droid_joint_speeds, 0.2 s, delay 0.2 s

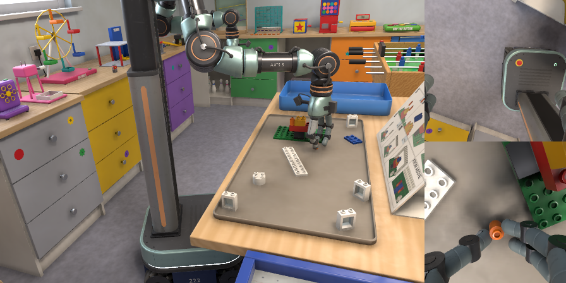R joints 2 23 85 23 -87 -47, 423 -390 787, 0 -1 -100, 71 71 0, 13, tips 0 -12 144, 12 14 145, -12 22 147. L joints -33 19 131 16 -96 102, 242 280 863, 0 0 -100, 0 -100 0, 126, tips 0 75 145, 12 -74 147, -12 -74 147. Torso joints 811. Base. Camera 108 -1280 1222, 1 91 -42, 100 -4 -6

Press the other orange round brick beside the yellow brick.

[0.00, 0.00, 0.00, 0.00, 0.00, 0.00, 1.00, 0.000, 0.016, 0.000, 0.000, 0.000, 0.000, 0.000, 0.000, 0.000, 0.00, 0.00, 0.00, 0.00, 0.00, 0.00, 0.00, 0.000, 0.000, 0.000, 0.000, 0.000, 0.000, 0.000, 0.000, 0.000, 0.000, 0.000, 0.000, 0.00]
